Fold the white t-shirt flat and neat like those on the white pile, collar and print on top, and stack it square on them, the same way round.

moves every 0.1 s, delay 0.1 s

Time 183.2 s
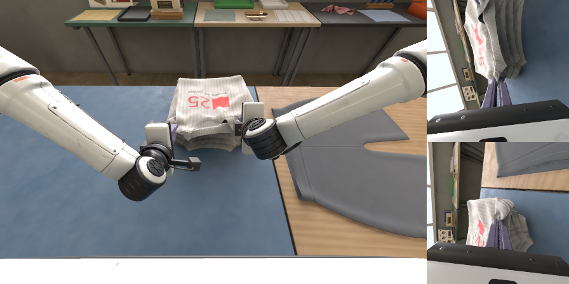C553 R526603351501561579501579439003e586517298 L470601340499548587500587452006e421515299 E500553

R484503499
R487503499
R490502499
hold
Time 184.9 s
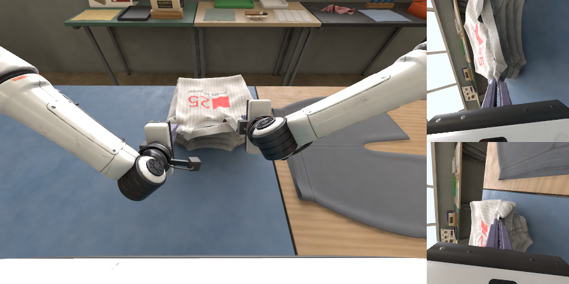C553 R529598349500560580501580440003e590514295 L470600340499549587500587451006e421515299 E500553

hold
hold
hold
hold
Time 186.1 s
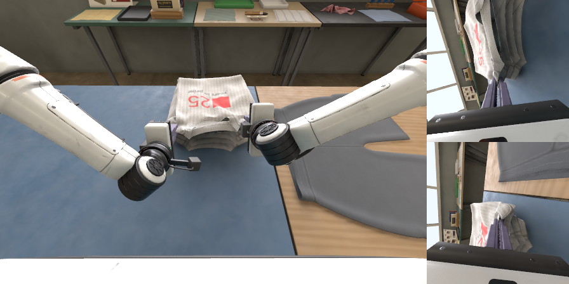C553 R531600349500557582501582443004e591516296 L470600340499549587500587451006e421515299 E500553

R500501498
R500500497
R501500496e499498500
R501500494501500500500e498498501
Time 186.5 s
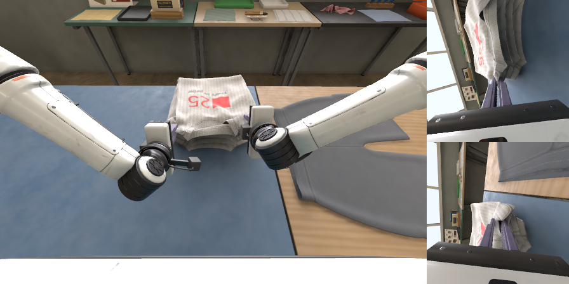C553 R531600349500556583501583444019e591517296 L470600340499549587500587451006e421515299 E500553

R500499492501500500504 L500499500
R499499490501500500500 L500494500499500500500
R499499490501500500508 L500487500498500500500
R499499489501500500500 L501480501498500500500
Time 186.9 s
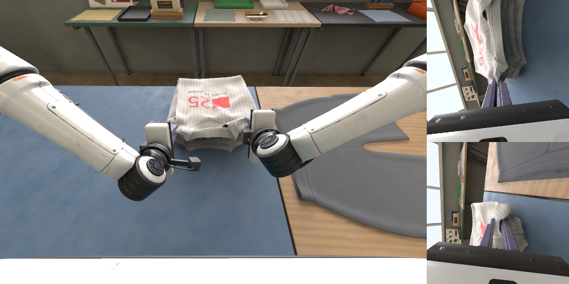C553 R531600345500555584501584445019e590517296 L470600340499549587500587451006e420514299 E500553

R499499488501500500513 L501474501497500500500e492474487
R499498488502500500500 L501469502497500500500e490469483
R499498489502500500509 L501465503497500500500e488469480
R497498489 L502465504e488472480
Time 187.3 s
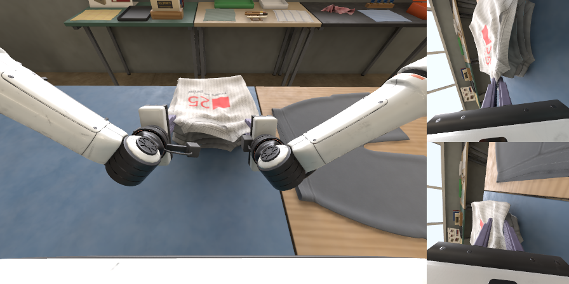C553 R530600340500553585501585447032e589518297 L471589341499552585500585448006e416503293 E500553

R496498490501500500509 L503465506498500500500
R496498491 L503468506498500500500
R496498493500500500505 L503471506
R497499494 L502478506499500500500
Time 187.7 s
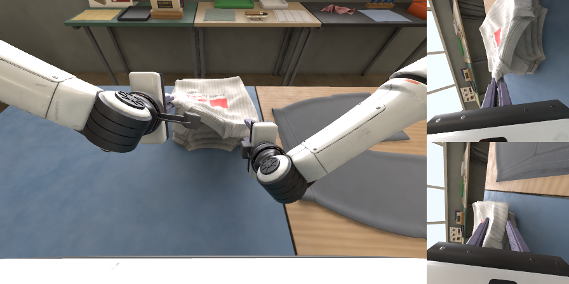C553 R529599336500552585501585448050e587519298 L472574343499555583500583445006e411492285 E500553

R498500496 L502484505
R499500498501500500500 L501491502
hold
hold
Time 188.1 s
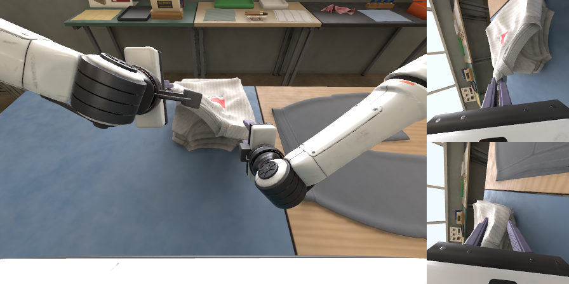C553 R528598334500552586500586448055e585520298 L473567345499556583500583444006e410489281 E500553

L500500500
hold
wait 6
R496500499
R492501498
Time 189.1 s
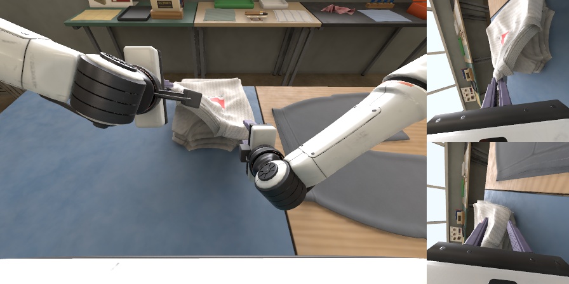C553 R528598334500552586501586448055e585520299 L473566345499556583500583444006e410489281 E500553

R489501498
R487500498
R485501498
R485501499501500500500
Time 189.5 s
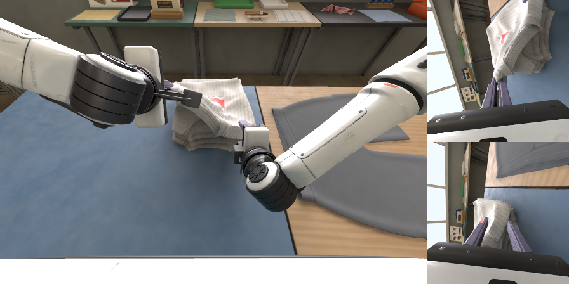C553 R523599333500551586501586449055e581521300 L473566345499556583500583444006e410489281 E500553

R485500500502500500500
R486500503e484501503
R491499510501500500500
R495497516502500500500
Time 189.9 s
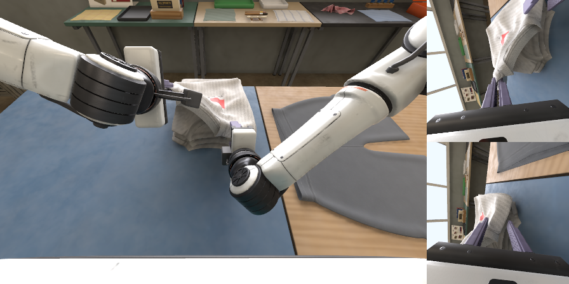C553 R517599334500550587501587450055e574523302 L473566345499556583500583444006e410489281 E500553

R497496515
R499494510500500500497
R500491505
R500488502
